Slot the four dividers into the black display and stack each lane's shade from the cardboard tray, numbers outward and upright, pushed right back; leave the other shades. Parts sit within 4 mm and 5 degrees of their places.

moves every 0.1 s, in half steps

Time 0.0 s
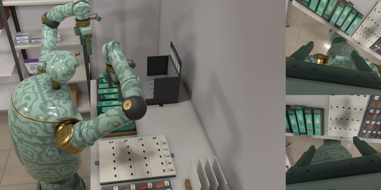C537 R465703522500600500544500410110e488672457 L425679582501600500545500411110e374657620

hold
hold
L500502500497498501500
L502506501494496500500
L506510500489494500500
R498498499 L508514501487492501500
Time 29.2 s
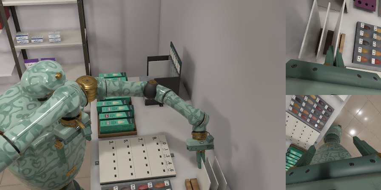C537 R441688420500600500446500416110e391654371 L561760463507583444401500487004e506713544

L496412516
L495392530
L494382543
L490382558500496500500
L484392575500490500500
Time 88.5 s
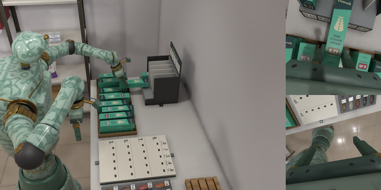C537 R432713472500600500513500401110e407680407 L471771642541591508515502401043e382719665

L519494501
L529496503
L539496504
L547496506
L557498507
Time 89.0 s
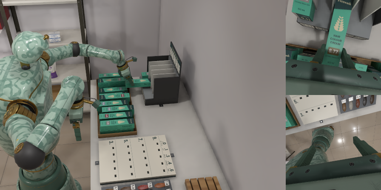C537 R432713472500600500513500401110e407680407 L481771643541591507515501401043e389721661

L564500508
L559506508
L546512507
L528516505
L514516501
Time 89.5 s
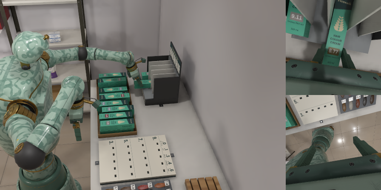C537 R432713472500600500513500401110e407680407 L494775645541591507515501401043e401723654

hold
L499500502
L497500501
hold
L498500499500500500510
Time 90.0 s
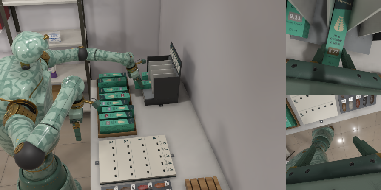C537 R432713472500600500513500401110e407680407 L494775645541591507515501401046e401724653

hold
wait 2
L497498501
L484498498
L465500495
L443502493
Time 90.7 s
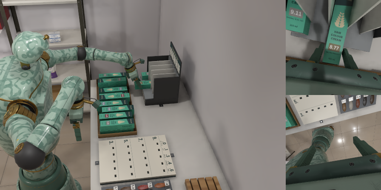C537 R432713471500600500513500401110e407681407 L491775645541591507515501401053e398724656

L428504491501500496500
L433508491502500490500
L448508486501500487500
L472506474499502491500
L497504464500502496500
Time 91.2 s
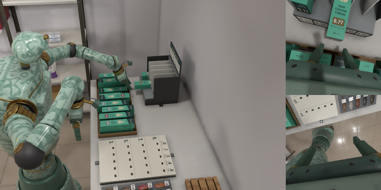C537 R431713472500600500513500401110e407681407 L476777640549587508514501401053e383724663

L524500473
L542500486
L554498500
L560498506
L557498507
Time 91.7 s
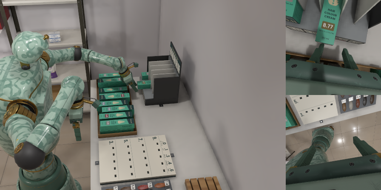C537 R432713472500600500513500401110e407680407 L486777637549587508514501401053e393727657

L549498506
L539496504
L526498504
L514498501
L504498501
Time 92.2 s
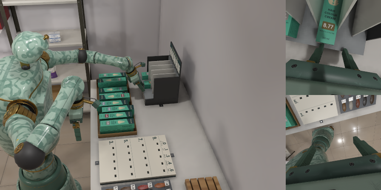C537 R432713472500600500513500401110e407680407 L497777639549587508514501401053e401727652

hold
hold
L488488498
L469474497
L447466503e458474537
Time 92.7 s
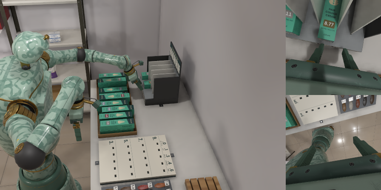C537 R432713471500600500513500401110e407681407 L492774638549587508514501401053e398726655

L428462513
L409470535499500504500
L394482557500500506500
L386484572500502506500
L380486576498502506500
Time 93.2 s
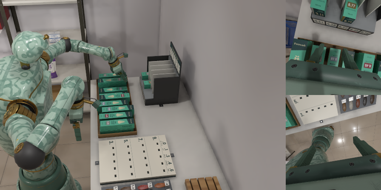C537 R432713472500600500513500401110e407680407 L465767651547588508514502401053e375716668

L377486579498500506500
L380486576498500506500
L392488567498500506500
L409490557
L436492542499500504500
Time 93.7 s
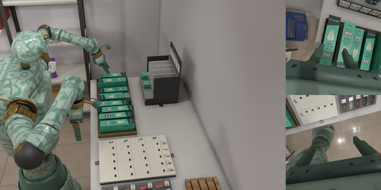C537 R431713472500600500513500401110e407680407 L437763669544590507513501401053e345697671

L460494525
L480496512
hold
hold
hold
L498518499501502503500
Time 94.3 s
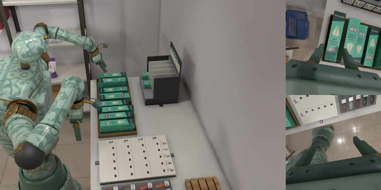C537 R432713472500600500513500401110e407680407 L433763671543590506513501401053e341694670

L496536499
L498548499501500503500
L498554499
L499548497
L498534499
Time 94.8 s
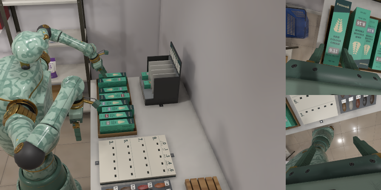C537 R432713472500600500513500401110e407680407 L433775671541591507512502401053e345697671

L498518499
L498506499500500500460
L500500500500500500460
L500500500500500500460
L500500500500500500490
L500500500500500500490
L500500500500500500490
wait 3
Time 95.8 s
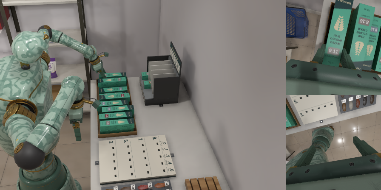C537 R432713471500600500513500401110e407680407 L433778671541591507513502401043e345698671

L500480500
L500460500
L505440498
L513434494
L536448486
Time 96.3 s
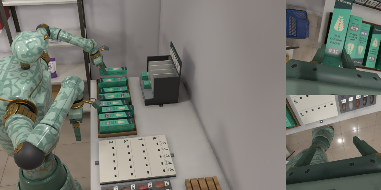C537 R431713471500600500513500401110e407680407 L435765670541591507513502401043e343696670

L561468476
L582482478501498498500
L593488482
L593494493e586550495
L587498504
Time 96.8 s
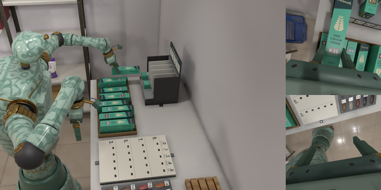C537 R432713472500600500513500401110e407680407 L458762667541591507514502401043e363709671

L566498506
L543500506
L520498504
hold
hold
hold
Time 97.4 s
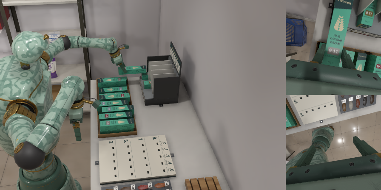C537 R432713472500600500513500401110e407680407 L467762668541591508514502401043e373713669

L508500501498498499500
L518500503
L533500504500500500500
L543500506
L557498507
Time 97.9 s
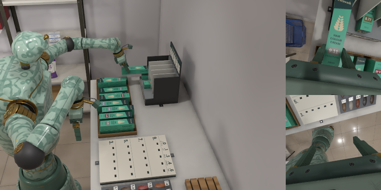C537 R432713472500600500513500401110e407680407 L473763669541591507514501401043e380715667

L570498508
L570504508
L557510507
L536514506
L518516503
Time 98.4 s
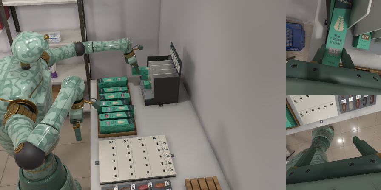C537 R432713472500600500513500401110e407680407 L489765671540591507515501401043e396719658

L506510500
hold
hold
L500500500500500500510
hold
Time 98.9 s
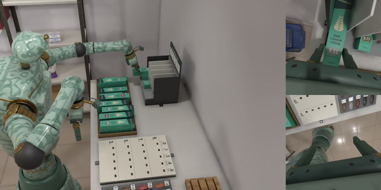C537 R432713472500600500513500401110e407680407 L490767671541591507515501401053e397720657

hold
hold
L496498500
L482498497
L465500495
L444502495501500498500
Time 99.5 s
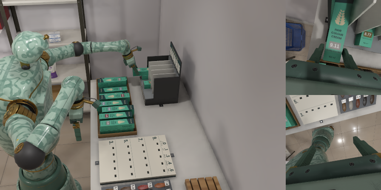C537 R432713471500600500513500401110e407680407 L485767670541591508515502401053e393720660

L429504494500500494500
L433506491500500489500
L446508485501500487500
L472506472501500492500
L497502463
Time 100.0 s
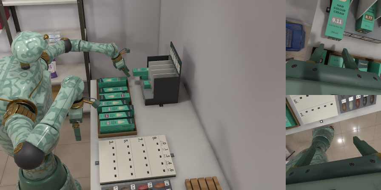C537 R431713472500600500513500401110e407680407 L472768666549587509515502401053e374717668

L522502472500502500500
L540500486
L554500500
L560498506
L557498507
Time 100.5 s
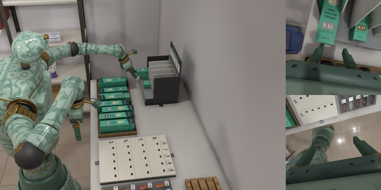C537 R432713472500600500513500401110e407680407 L484769663549587508514502401053e385721663

L551498507
L539498504
L526496504
L512496502
hold
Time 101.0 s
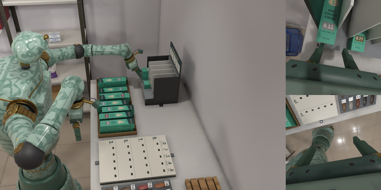C537 R431713472500600500513500401110e407680407 L493768665549587509515502401053e394723658

hold
hold
L486494499
L464488493e463486524
L443486476
L432486454
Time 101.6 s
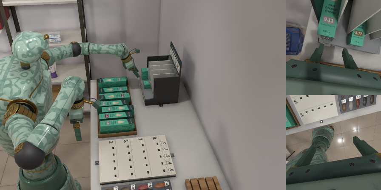C537 R432713472500600500513500401110e407680407 L486766662549587509515502401053e387720662

L427492424499500504500
L426496398498502506500
L423498384497502507500
L418500380499502508500
L420500381500502506500
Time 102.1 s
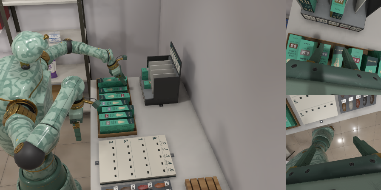C537 R432713471500600500513500401110e407680407 L468765638547588508514502401053e378718666

L419500378500500506500
L421500379499500508500
L422498381499502508500
L429498395
L442500413500502504500
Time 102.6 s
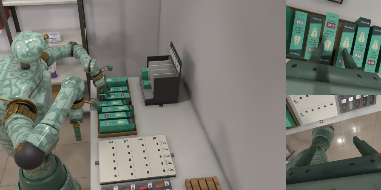C537 R432713471500600500513500401110e407680407 L445764603543590507513502401053e387722662

L457500438
L473498459
L485500479
L496500494499500502500
L498500499
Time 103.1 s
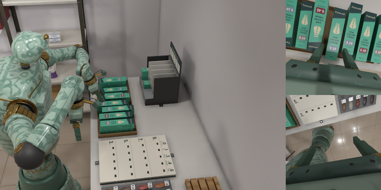C537 R432713471500600500513500401110e407680407 L439764593542591507513502401053e395723657

hold
L499502497502500501496
L504514491508500501500
L507524483515498499500
L507528483515498499500
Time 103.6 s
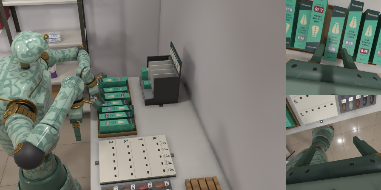C537 R431713472500600500513500401110e407680407 L439767592541591511513506401049e400725654

L505528487511500500500
L501520492
L499512491
L501506487500500500500
L502504484
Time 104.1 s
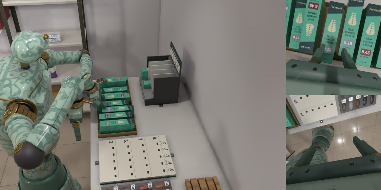C537 R431713472500600500513500401110e407680407 L440772588541589517514512402048e404728649

hold
L500504496
L499496502
L500490506498500499500
L498488516492500499500
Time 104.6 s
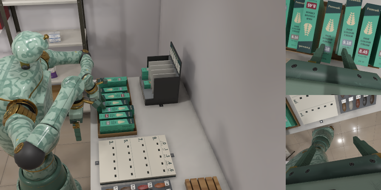C537 R432713471500600500513500401110e407680407 L441771587541590516514512402049e405727649

L497490525486500499500
L496494526484500498500
L496494522488500498500
L498496512494500498500
L499498502498500499500
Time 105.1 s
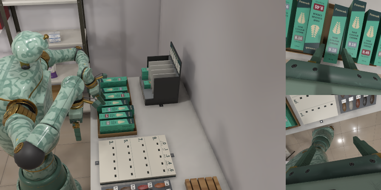C537 R432713472500600500513500401110e407680407 L440769593542590507514501401049e394726657

hold
hold
L500506500
L500512500
L500522500
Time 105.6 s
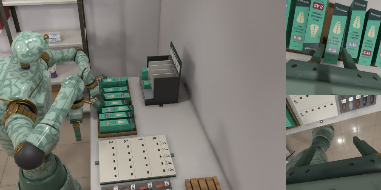C537 R432713471500600500513500401110e407680407 L440771593542590506514501401049e393727657

L497528501
L497530501
L498526499
L500514500
L500504500500500500460
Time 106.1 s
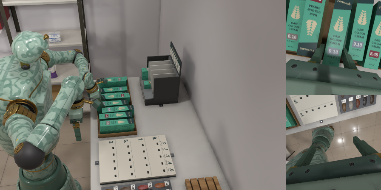C537 R432713472500600500513500401110e407680407 L440778593542590507514501401049e391731656

L500500500500500500460
L500500500500500500460
L500502500500500500490
L500502500500500500490
L500500500500500500490
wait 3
L500482500
L499460502
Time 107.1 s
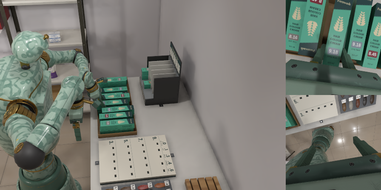C537 R432713472500600500513500401110e407680407 L440775593542590506514501401043e392730657

L500442504
L500434511
L505452532
L512476558
L517492588
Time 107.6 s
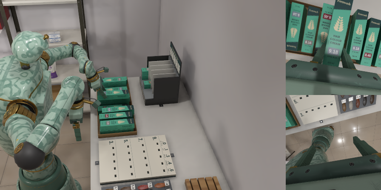C537 R432713471500600500513500401110e407680407 L441764600542591507514501401043e388721662

L520498613498498499500
L523498627
L524498632
L524500632
L526500626503498499500
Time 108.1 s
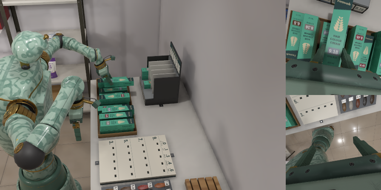C537 R432713471500600500513500401110e407680407 L448764638541591506514501401043e365711670

L537500604
L549502577
L565502547
L574504525
L565504510
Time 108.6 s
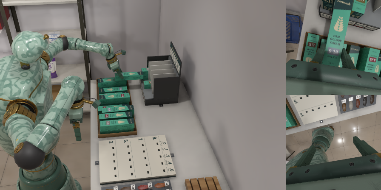C537 R432713472500600500513500401110e407680407 L462765654541591507515501401043e371714669

L544502502
L522500498
hold
hold
hold
hold
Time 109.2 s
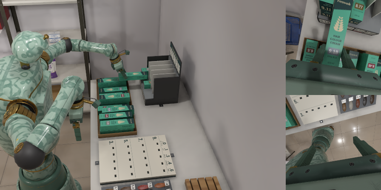C537 R432713472500600500513500401110e407680407 L468766655541591508515502401043e376716667

hold
L507498498
L516496498
L525496501
L535498503501502498500e530502490
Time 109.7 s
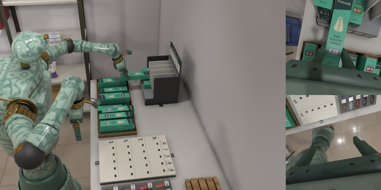C537 R432713472500600500513500401110e407680407 L472765655541591507515501401043e379717666

L549498506
L561498509
L565506508
L562514507
L547526506
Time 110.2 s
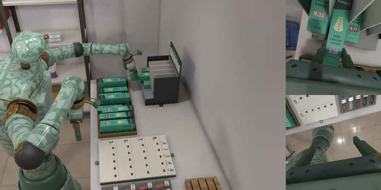C537 R432713472500600500513500401110e407680407 L489768657541591507514501401043e394720659

L530536505
L516534504
L506526500
L500512500
hold
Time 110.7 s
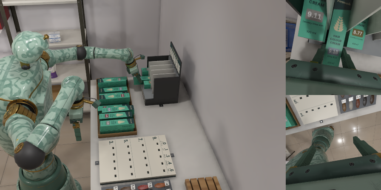C537 R432713472500600500513500401110e407680407 L492775658541591507514502401043e398724655

hold
L500500500500500500510
hold
hold
L498498499
L490494498
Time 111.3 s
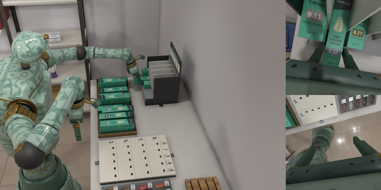C537 R432713472500600500513500401110e407680407 L492775658541591507514502401053e398724655

L474484496
L459482495499498508500
L448488495496498522500
L443496493494500538500
L442502490492500555500
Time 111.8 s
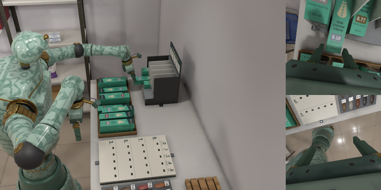C537 R431713472500600500513500401110e407680407 L483772657531595506515501401053e395721658

L453504482493500551500
L473502470496502533500
L494502466497502518500
L515500472499500508500
L538502485501500492500
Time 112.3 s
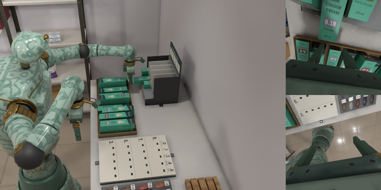C537 R431713472500600500513500401110e407680407 L476773650500600501515501401053e405719652

L554508500505500470500
L561512509508500452500
L560508511509500443500
L552504510506500453500
L538500506502500473500
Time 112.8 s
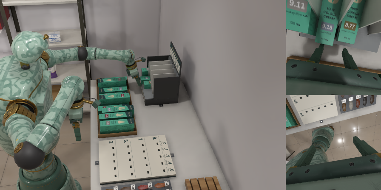C537 R431713472500600500513500401110e407680407 L490776651534594507515502401053e400724654

L525500503
L510498502501500496500
L504498501
hold
hold
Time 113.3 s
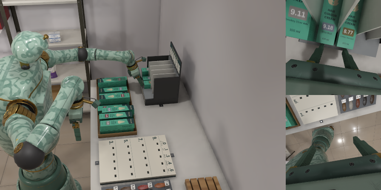C537 R431713472500600500513500401110e407680407 L494776652541591508515502401053e401725653

L490490498500500494500
L474480494500502489500
L459474488500512489500
L453470482501528492500
L462478470500552496500e459482527
